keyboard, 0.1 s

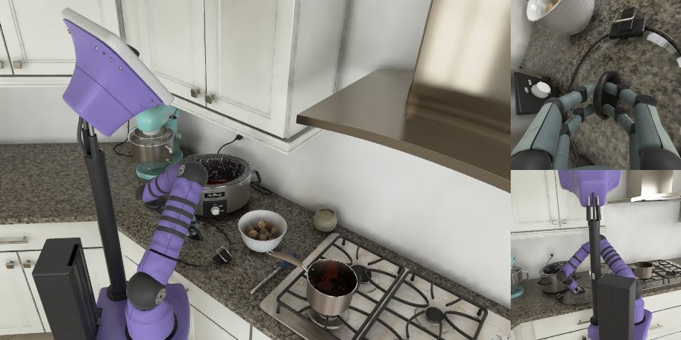R -209 1182 1363, 68 73 11, -33 44 -84, 11, tips 18 -8 147, 18 20 147, -18 17 145, -18 -9 147. Camera 2159, 2 55 84, 100 -4 0

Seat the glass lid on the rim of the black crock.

> x5 index 0 -4 -1 middle 0 -3 0 ring 0 1 -1
